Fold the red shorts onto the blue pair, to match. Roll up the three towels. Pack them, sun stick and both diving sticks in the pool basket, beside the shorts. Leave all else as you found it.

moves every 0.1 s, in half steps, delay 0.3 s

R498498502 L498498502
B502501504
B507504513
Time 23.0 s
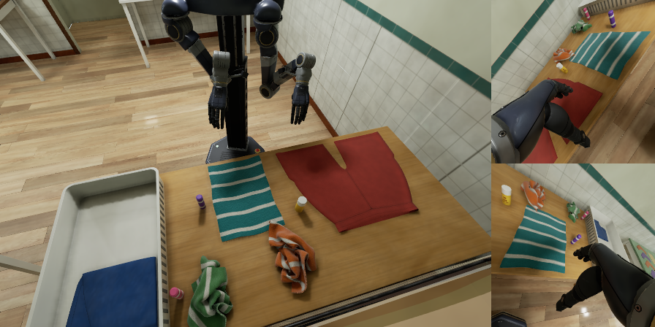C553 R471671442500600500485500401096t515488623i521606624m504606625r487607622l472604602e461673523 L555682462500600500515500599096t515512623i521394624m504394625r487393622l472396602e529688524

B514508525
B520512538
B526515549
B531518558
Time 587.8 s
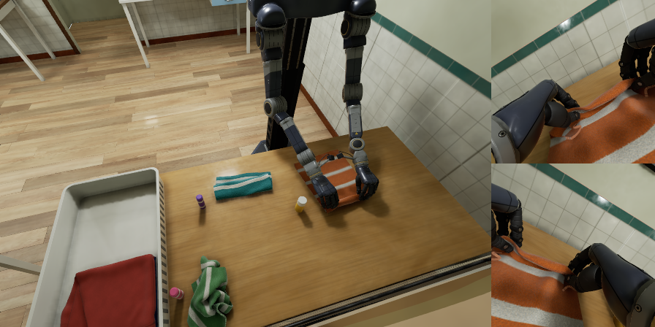C553 R593726359534582454522445419003t518538624i522557626m504554626r488549622l473551610e532676469 L628726369495582443478554581001t514462625i521446627m505446627r488452622l472451609e634675493

hold
hold
hold
R500496502500500502500t501527488i498484494m500493496r499502500l499502500 Lt505469486i499519492m499509495r500499500l499498500
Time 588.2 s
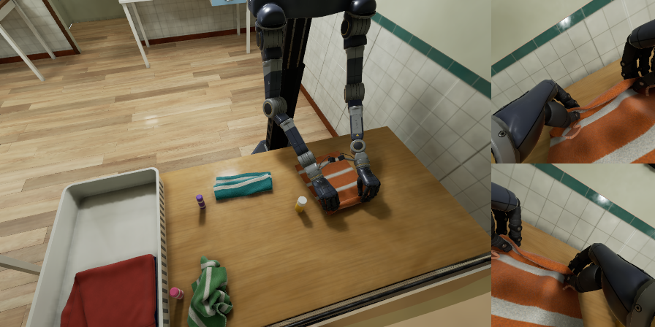C553 R593726359534582454522445419003t518538624i522557626m504554626r488549622l473551610e531676467 L628726368495582443478554581001t514462625i521446627m505446627r488452622l472451609e634674492

Rt499511495i498496497m500502498r499510501l498508501 L500496502500500502500t503487494i500505497m499499497r499490501l498490501
R501494504t498491500i499509500m500513500r500516501l499515501 Lt502508499i502489500m499491498r499477502l499483501
R499494504502500500500t497484500i499513499m500511499r500518501l500517500 L501494504t502516500i503484499m500486499r500484500l500482500
R501494504t498483500i500512499m500514500r501510499l501511499 Lt501518500i501483499m500486500r501492498l501489499
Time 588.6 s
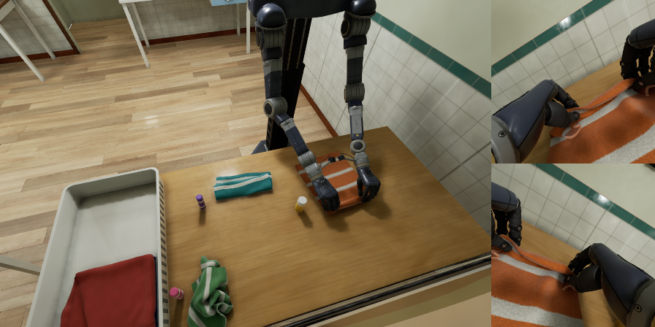C553 R594726359534582454523446419004t518538624i522558626m504555625r487552622l472554610e532676468 L628726368494582444477554581002t513462625i518445627m504444626r487449622l471447610e634674492

R501492504t499490500i500507500m500508500r500507499l501506499 L499492504500502500500t500511500i500491499m500491500r501495498l501493499
R501490504502500502500t500497500i500502500m500504500l501505499 L499490504t500503500m500497500l501495500
R501490504i500499500 L501488504502500502500i500501500r500496500
R503484503t500501500i500499500 L500484502
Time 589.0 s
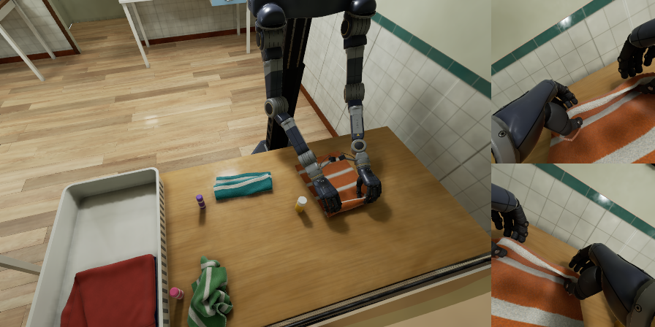C553 R594725359534583455522446419034t515522624i521572625m504571625r488569622l472570610e534676469 L628725368494582444478554581034t515478624i521428625m504429625r488433621l472430609e634674493

R501482504502500500500 L499482504502500500500t500499500
R499480504504500501500e538498514 L501476504502500500500e521498502
R497476505e542496515 L501472506504500501500e533494499
R498470509504500501500e538496516 L503470512507498503500e541492501
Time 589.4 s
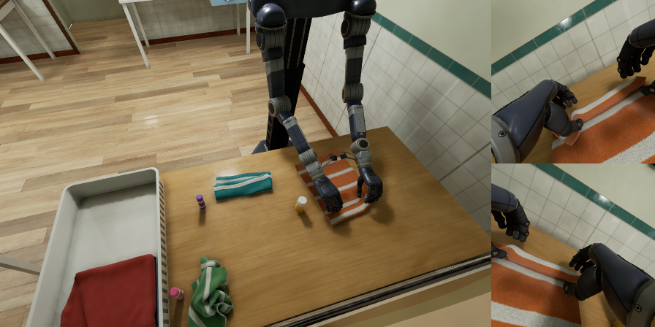C553 R594722359534584457523448418034t515522624i521571625m504571625r487571622l473574609e538677472 L629723368493583445477553582034t515478624i521429625m504429625r488429621l472426610e634675494

R491466516509498504500 L499468523511498502500e544494507
R484466528513498505500 L494468536513498503500
R478466542513498505500 L488468550515496503500
R478470550513498505500 L486472558515496503500
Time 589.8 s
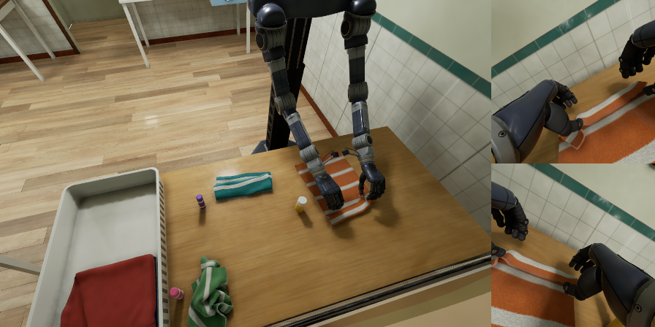C553 R593717361532586461525452416034t515522624i521571625m504571625r487571622l473574609e547677477 L629716371493586449476548584033t515477624i521429625m504429625r488429621l472426610e642674495

R479478552513498505500 L487478562513496503500
R479488556511496506500 L488488566513496503500
R479494564511496506500 L485494571513496503500
R477496573511496504500 L482496580513496503500e489524554
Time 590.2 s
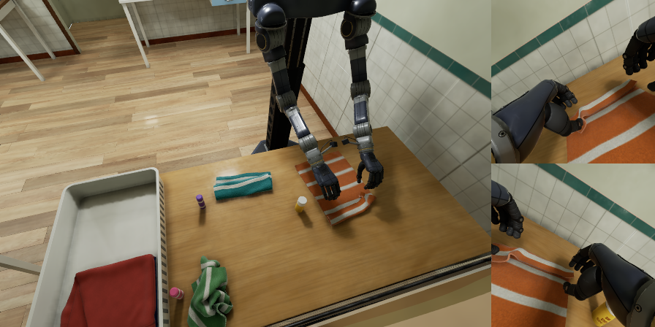C553 R588711371529591470528462412034t515522624i521571625m504571625r487571622l473574609e547680484 L626711383492590458472538588033t515477624i521429625m504429625r488429621l472426610e646678504

R475494581511496504500 L478496589511496502500e483524561
R476496585511496504500 L480496594511496502500
R476496585511496504500 L480498594513496503500
R475498583511494504500 L479498591513496503500
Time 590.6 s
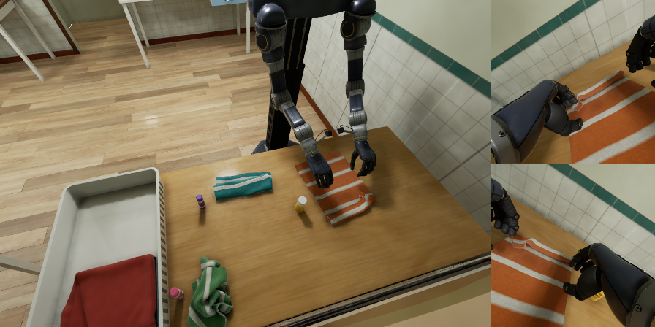C553 R582710387526594479531471410034t515522624i521571625m504571625r487571622l473574609e540685495 L622710401491594466469530590033t515477624i521429625m504429625r488429621l472426610e643683517

R478498578513494505500 L480500586511496504500
R482498569513496505500 L484500577511494504500
R486500558511496504500 L489500564513494501500
R489500545511496504500 L492502547513496501500
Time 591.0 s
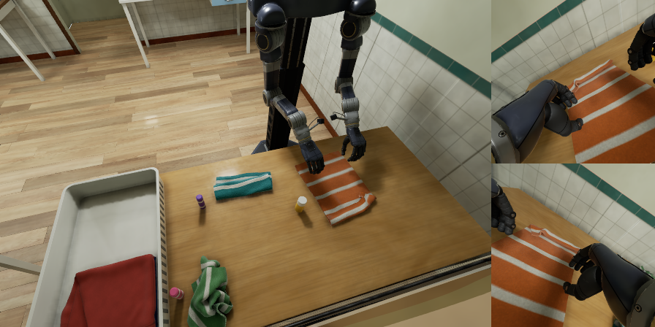C553 R576709405523597487535480408034t515522624i521571625m504571625r487571622l473574609e529688505 L617709421489596474466521592033t515477624i521429625m504429625r488429621l472426610e631688533

R495500526511496504500 L496502528513496503500
R498508511511496506500 L501508512513496503500
R501520504513498505500 L501520504511498504500
R502530500511500504500 L500530500511500504500
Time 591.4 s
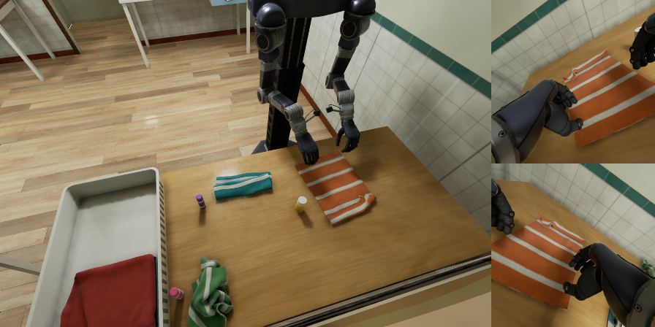C553 R574709415520598496537488408034t515522624i521571625m504571625r487571622l473574609e525688509 L614710432487598482463512592033t515477624i521429625m504429625r488429621l472426610e625688539

R500538500511500504500 L500538500511500504500
R500534500509500504500 L500534500509500504500
L500518502
R498502502
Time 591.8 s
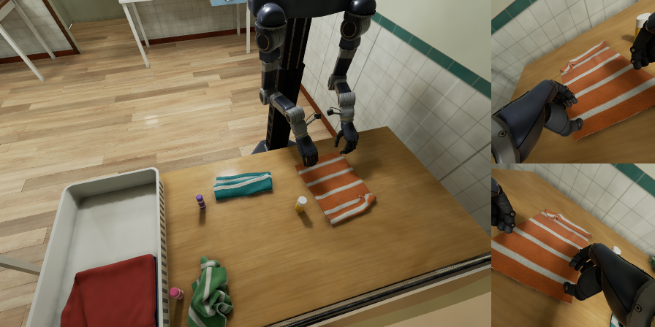C553 R574716416517598505538498408034t515522624i521571625m504571625r487571622l473574609e528688506 L614716433485598491462502592033t515477624i521429625m504429625r488429621l472426610e628688536

hold
hold
R500500502
hold
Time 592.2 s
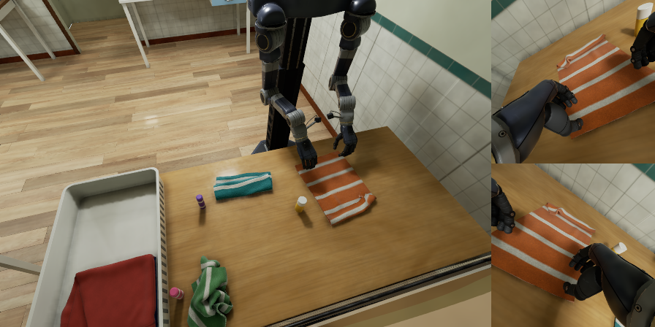C553 R574718416515599507538500408034t515522624i521571625m504571625r487571622l473574609e528688506 L615718433484598493462500592033t515477624i521429625m504429625r488429621l472426610e628688536

R500506502 L500506500
R502518500 L500516498
R502526500 L500524500
R500528500 L502526500
R500526500500500498500 L502526500
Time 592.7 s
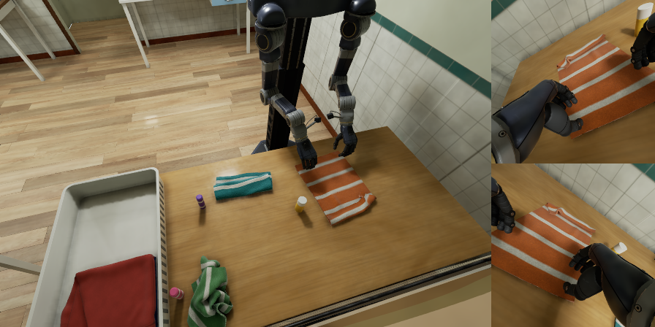C553 R574719415515599507538500408034t515522624i521571625m504571625r487571622l473574609e528688506 L615720432484598493462500592033t515477624i521429625m504429625r488429621l472426610e628688536

R500522500 L500522500
R500520500 L498518502
R500516500 L498516502
R498516502 L500516502502500500500
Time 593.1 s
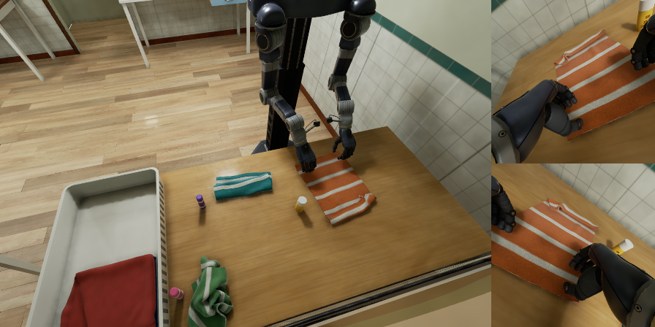C553 R574725415516598507538500408034t515522624i521571625m504571625r487571622l473574609e527688507 L615726432484598493462500592033t515477624i521429625m504429625r488429621l472426610e627688537

R498514502 L500514500
R500510502 L498510500
hold
Rm500501500r500499500l500498500
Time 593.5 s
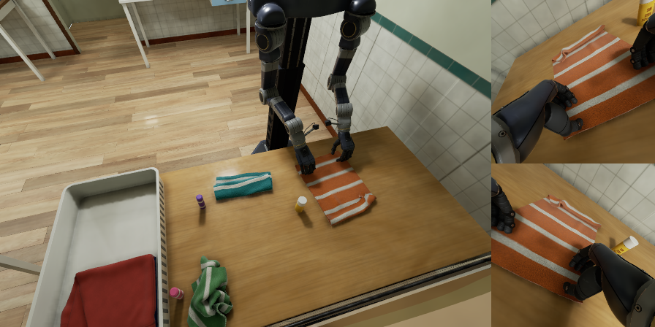C553 R574730415516598507538500408034t515522624i521571625m504571625r487571622l473574609e527688507 L615729432484598494462499592033t515477624i521429625m504429625r488429621l472426610e628688537

Rt500505500i500498500m500500501r500496500l500495500
Rt500507499i500497499m500499500 L500500502
Rr500496500
R500502502i500498500m500498500r500497500l500498500 L500502502
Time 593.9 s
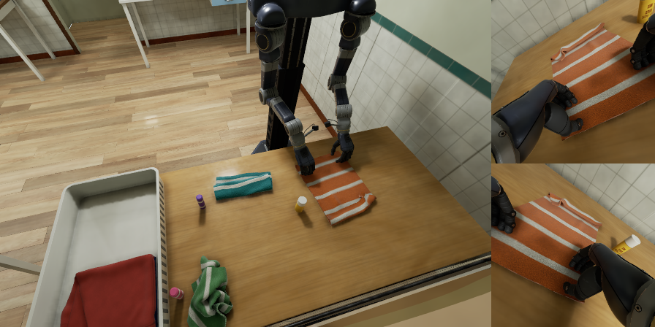C553 R574730415516598507538500408034t515523624i521571625m504571625r487571622l473573609e527688507 L615730432484598494462500592033t515477624i521429625m504429625r488429621l472426610e627688537

R500504502t500499500m500499500 L498504502
R500506502t500494501i500503501m500501501r500506500l500505500
L498504502
R500498502t500495501m500502501r500508500 L500500502
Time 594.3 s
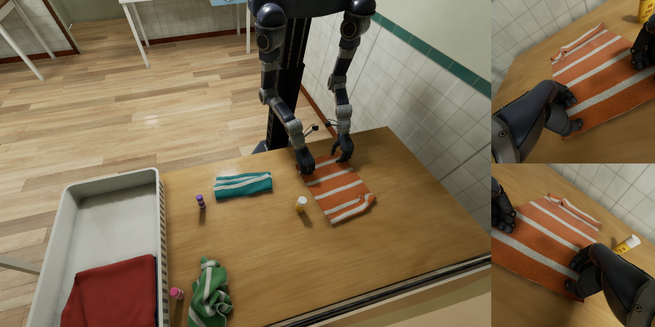C553 R574731415516598506538500408025t515529623i521568625m504570625r487567622l473568609e527688507 L615731432484598494462500592033t515477624i521429625m504429625r488429621l472426610e627688537

Rm500503501
Rt500497501r500504500 L500500500
Rr500502500
Rt500498500r500501500 Lr500499501
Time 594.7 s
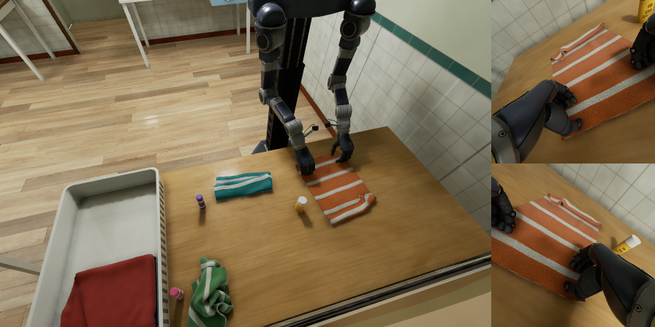C553 R574731415516598506538500408032t515524624i521571625m504570625r487573622l473573609e527688507 L615731432484598494462500592033t515477624i521429625m504429625r488429621l472426610e627688537

Rt500498500
Rt500505500i500495500m500496500r500496500l500495500 Lt500495500i500505500m500504500r500505500l500504500
R500502502m500495500 L498502502r500506500
R500504502t500506500i500495500m500495500r500495500l500495500 L498504502t500495500i500505500m500505500r500506500l500504500
Rt500505500i500495500m500495500r500496500l500495500 Lt500496500i500505500m500504500r500506500l500505500
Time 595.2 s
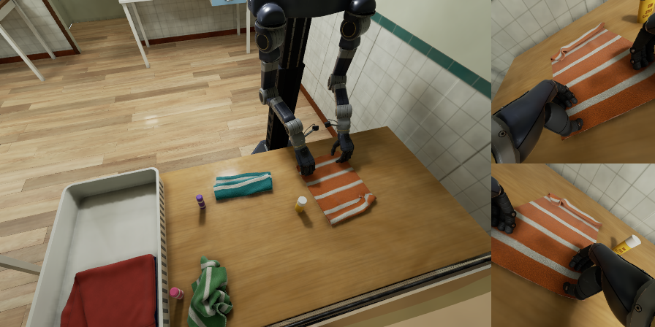C553 R574731415516598507538500408033t515523625i521570625m504571625r488573621l473572609e527688507 L615730432484598494462500592031t515476624i521430625m504430625r488429622l472427610e628688537

R498506502t500505500i500495500m500495500r500496500l500495500 L498504502t500496500i500505500m500504500r500506500l500505500
Rt500505500i500495500m500495500r500496500l500495500 Lt500496500i500505500m500504500r500506500l500506500
Rt500506500i500494500m500495500r500496500l500495500 Lt500496500i500505500m500504501r500506500l500506500
Rt500506499i500494500m500495500r500496500l500496500 Lt500495500i500505500m500504501r500506500l500506500
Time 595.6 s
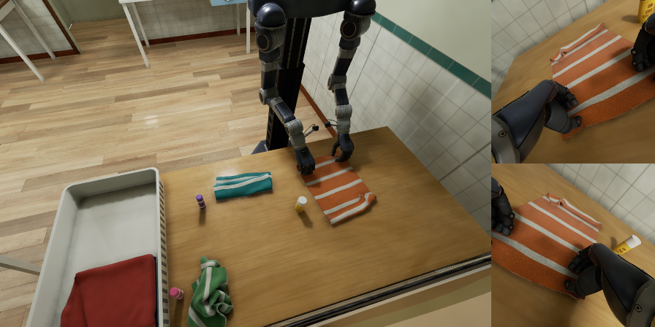C553 R575731415516598506538499408020t515529625i521563626m504564625r488567621l473565609e527688507 L615731432484598493462500592019t515471624i521437625m504435625r488437622l472434610e627688537

Rt499507499i500494499m500495500r500496500l500495500 L498506502t500495500i500505500m500505500r500506499l500506499
R498508502t499507499i500493499m500495500r500496500l500495500 Lt499495500i500506500m500505500r500506499l500506499
Ri500494500r500496500l500495500 Lt499494500i500506500m500505500r500506500l500506500
Rt499505500i500495500m500496501r500496500l500495500 L500504502t499494499i500506499m500505500r500505500l500505500
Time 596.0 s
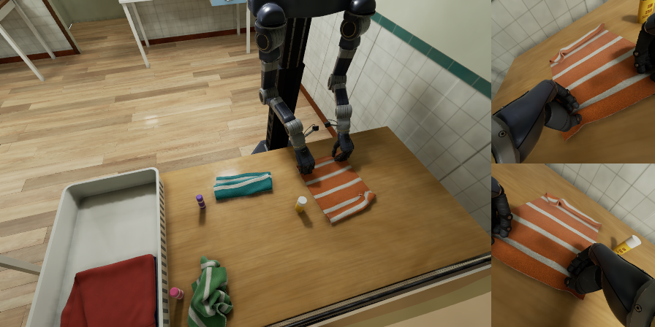C553 R575731415516598506538499408009t516534625i521557626m504559625r488562621l473559609e527688507 L615731432484598493462500592010t516467625i521443626m504440625r488444622l472441609e628688537

Rt499506500i500493499m500496501r500496500l500495500 Lt499493499i500507498m500505500r500505500l501505500
Rt499507499m500495500r500496500l500495500 Lt499497499m500505500r500505500l501504500
Rt500509497i499495498m500498499r500493500l500496500 Li499505499m500506500
R497508505t501521492i498490496m500495497r500491500 Li499502500m500506500
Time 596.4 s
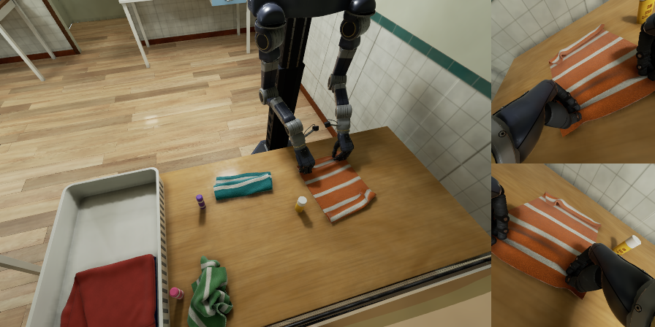C553 R575731414517598506538499408001t516537626i521552626m504555626r488557621l472553609e527688507 L615730431484598493462500592003t516464625i522447626m504445626r488450622l472448609e628688536

Rt503531486i498486494m500492496 Lt499494498i499502499m500501499
Rt503533484i498484492m501491496r500496500 Lt500482495i499508497m500503498
Lt502470489i498513494m501506496
Rm501491496 Lt503463483i498517492m501509495
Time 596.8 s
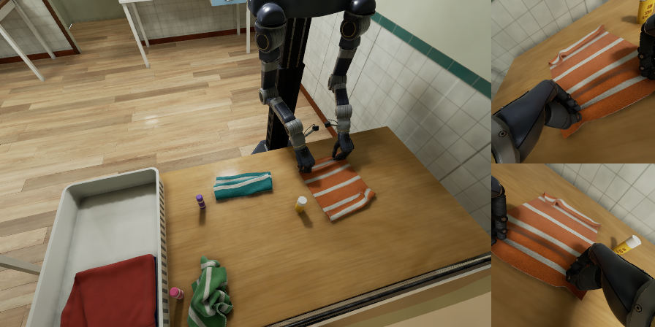C553 R575731415516598506538499408000t515542624i521549625m504553625r488549622l472549609e527688507 L615730431484598493462500592001t516466626i521450626m504450626r488453622l473451609e628688536

hold
Li500518492
R498508502
hold
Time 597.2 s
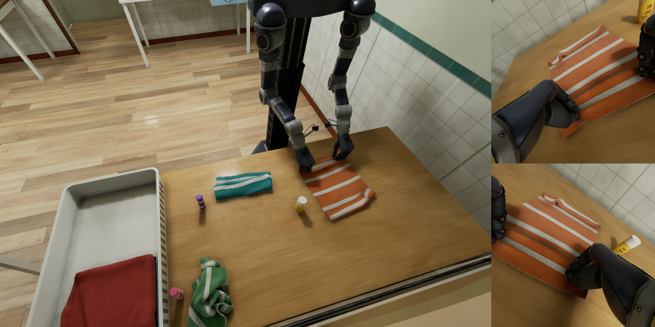C553 R574731415516598506539499408000t515543624i523548625m504554625r487547622l472549609e527688507 L614731432484598494462500592000t515463625i521449626m504450625r488453622l473451609e628688536

L501506504
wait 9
R497504505500500500500t504525487i497487494m500493497r500502500l499502500 L503504503500500498500t503469486i498515493m501506497r500497500l499498500
R495500505498500502500t502507496i498500499m500503499r500507500l498509501 L503500505499498496500t501487494i499499499m500495499r499490500l498491501
R495496505t501484501i501518502m500514500r499519502l499520501 L501496506499498496500t499509499i499486500m500487500r499480501l499481501
R495492505496500501500t502479501i502519501r500520501l501521500 L501494506499500496500t499517500i499482500m500484500r500479500l500482500
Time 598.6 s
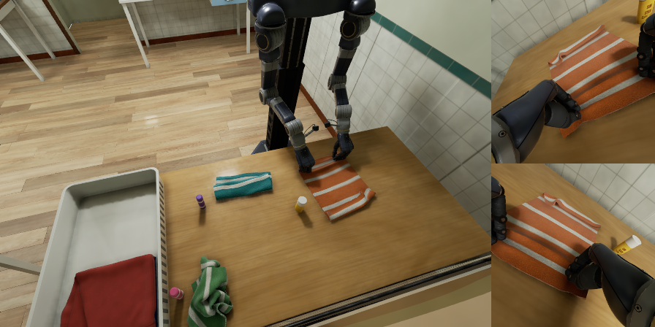C553 R575731415516598506539499408000t514544624i521549625m504554625r487548622l472549609e527688507 L614731432484599493462500593000t516463625i522449626m504450625r488453622l473450609e627688537

R497490505496500501500t502476501m500515501 L499490504497500497500t499520501i499484500m500486500r501485499
R499490506t500488500i500509499m500508500r501508499l501508499 L497488505t500511500i500490499m500490500r501492499l501493499
R499488506498500500500t500497500m500504500r500505499 L497490507500500498500t500503499l501494499
R499490506496500501500 L499490506499500496500t500499500
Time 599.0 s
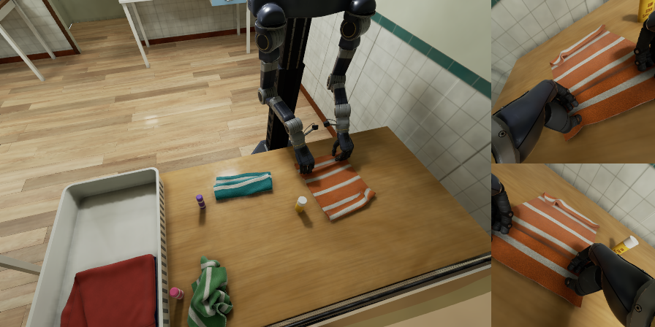C553 R574730415515599504539498408029t515525625i521568626m504569625r487568622l472571610e525688509 L615729432487599492461502592029t515476625i521432626m504433625r487431622l472431610e626688538

R499490506 L497490505l500498500
R497490507498500502500 L495490505500500498500
R497490507497500503500 L497490507499500496500
R499490504 L499490506497500497500
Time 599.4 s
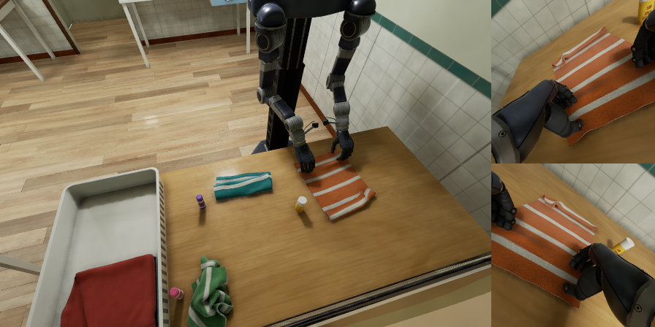C553 R573727416514599502539496408036t515521625i521572626m504573625r487573621l472575609e524688510 L614727433489599492461503592036t515479624i521428625m504428625r488427621l473425609e626688539

R499494504 L499494504
hold
hold
hold
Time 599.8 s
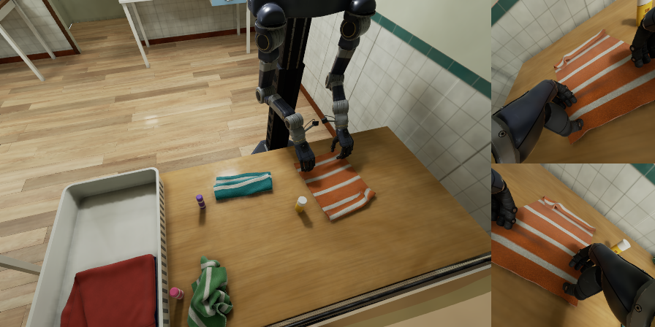C553 R573726417513599501539495408036t515521625i521572626m504573625r487573621l472575609e523688510 L614725434491599490461505592036t515478625i521428625m504428625r488427621l472425609e624688540

R493504506496500501500 L497504513501498496500
R488508511493498504500 L493510522500496492500
R490510510495498503500 L494512518
R497512505497500503500 L498512509
R500514500 L500514502500500498500
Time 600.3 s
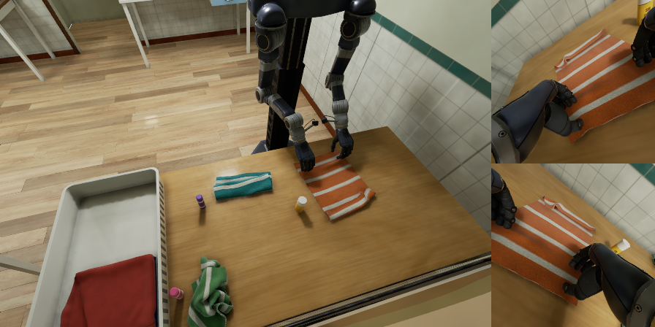C553 R572727418512599499539494408036t515521625i521572626m504573625r487573621l472575609e520688512 L614726436493599491461506592036t515478625i521428625m504428625r488427621l472425609e623688542

R500514500 L500514500
L500508500
L500502502
hold
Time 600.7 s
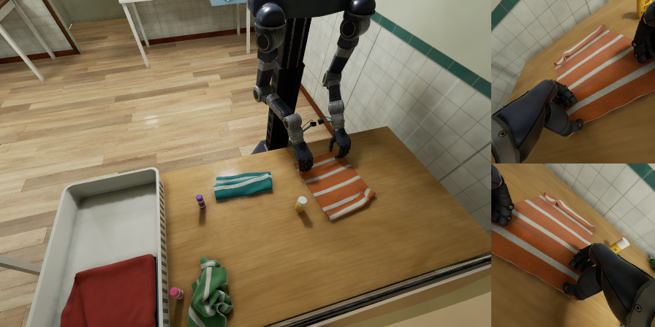C553 R571729418511599497539493408036t515521625i521572626m504573625r487573621l472575609e519688513 L613729437495599490460507591036t515478625i521428625m504428625r488427621l472425609e622687543

R500500502
hold
R500504502 L500502502
R500508502 L500506500
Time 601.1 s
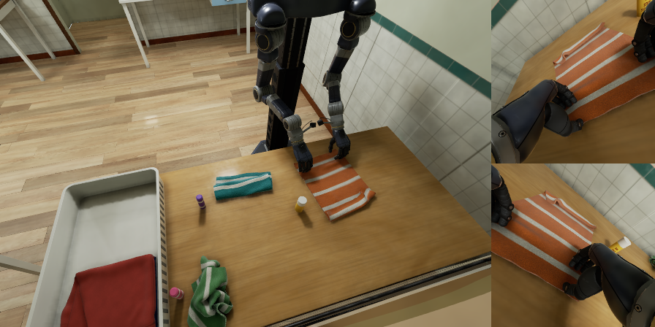C553 R571730418511599497539493408036t516521625i521572626m504573625r487573621l472575609e519688513 L613730437495599490460507591036t515478624i521428625m504428625r488427621l472425609e622687543

R500510502t499500500 L498508500
R500512502 L498508502
hold
L500508500
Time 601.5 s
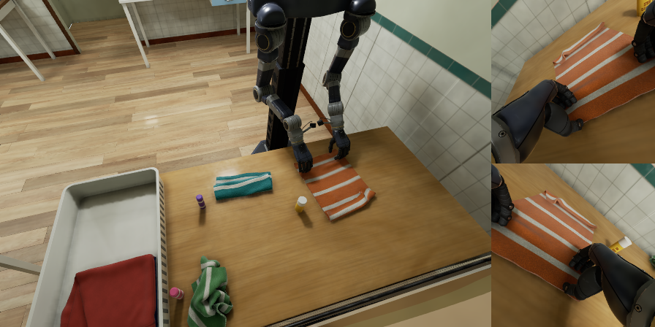C553 R571731418511599497539493408036t515521625i521572626m504573625r487573621l472575609e519688513 L613731437495599490460507591036t515479624i521428625m504428625r488427621l472425609e622687543

hold
Rt501500500 Lt500501500
hold
Lt501501500
